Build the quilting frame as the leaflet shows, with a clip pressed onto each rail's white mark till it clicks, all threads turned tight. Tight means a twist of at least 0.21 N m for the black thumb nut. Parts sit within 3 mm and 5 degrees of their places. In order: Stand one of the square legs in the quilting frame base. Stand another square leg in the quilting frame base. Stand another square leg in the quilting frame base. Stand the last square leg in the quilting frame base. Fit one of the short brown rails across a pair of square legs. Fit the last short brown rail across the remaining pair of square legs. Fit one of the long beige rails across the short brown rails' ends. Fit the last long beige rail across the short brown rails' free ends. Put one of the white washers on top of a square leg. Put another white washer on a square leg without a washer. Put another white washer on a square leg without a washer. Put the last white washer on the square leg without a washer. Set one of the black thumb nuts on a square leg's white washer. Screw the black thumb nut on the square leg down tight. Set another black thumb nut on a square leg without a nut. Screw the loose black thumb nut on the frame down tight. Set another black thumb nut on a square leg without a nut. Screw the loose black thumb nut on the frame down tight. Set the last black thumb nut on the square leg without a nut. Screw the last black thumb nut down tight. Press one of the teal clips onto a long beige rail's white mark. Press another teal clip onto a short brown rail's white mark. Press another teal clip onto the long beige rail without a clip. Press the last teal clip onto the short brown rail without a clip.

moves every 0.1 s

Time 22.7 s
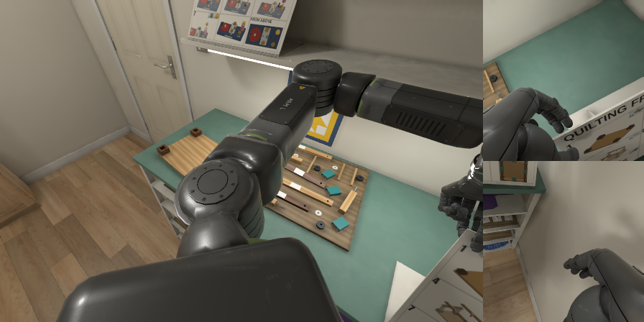C544 R587603149474597500597526501096t515488623i521606624m504606625r487607622l472604602e520560093 L611591290495585448440456433025t515474624i524434626m507433625r490460566l478461560e540544352 E579544

Lt500498500i500500499m500501500e501499499
hold
Li500498500
Lm500499500r500500501
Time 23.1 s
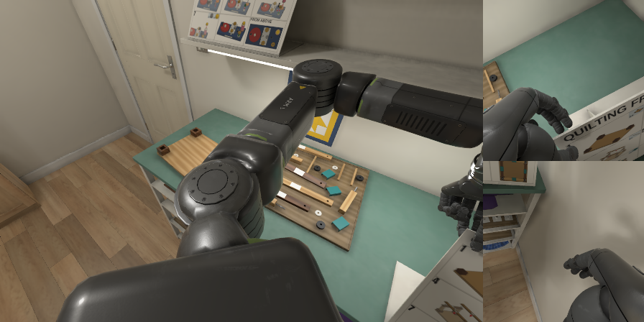C544 R587604149474597500597526501096t515488623i521606624m504606625r487607622l472604602e520560093 L611591290495585448440456433023t515473624i524434625m507434625r490460566l479461559e540544352 E579544

Lt500495500i500503501m500505500
hold
Lt500495500i500504500m500505500
Lt500495500i500506500m500505500
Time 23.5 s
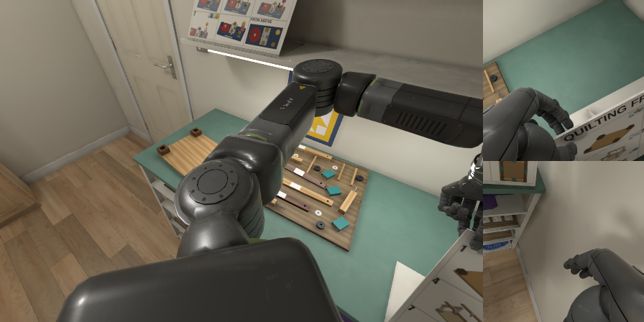C544 R587603149474597500597526501096t515488623i521606624m504606625r487607622l472604602e520560093 L611591290495585448440456433014t515468624i524437625m506439625r490460566l479461559e540544352 E579544

Lt500496500i500506500m500505500
Lt500496500i500505500m500505500
Lt500496500i500506500m500506500
Lt500496500i500506500m500506500
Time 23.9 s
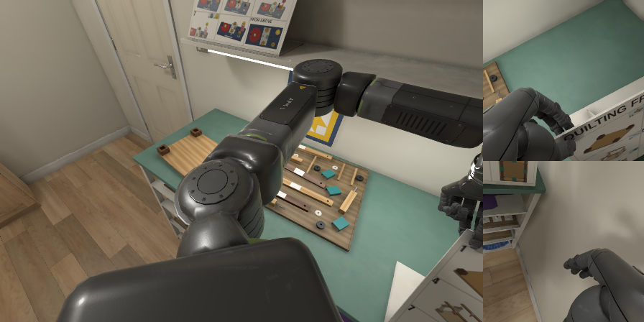C544 R587603149474597500597526501096t515488623i521606624m504606625r487607622l472604602e520560093 L611591290495585448440456433004t515463625i524443626m507445626r490460566l479461559e540544352 E579544

Lt500495500i500506500
Lt500496499i499502499m500502499r500500499
Lt501490496i498504498m499504497r500500497l500499498
Lt501484493i498506496m499507495l500500497
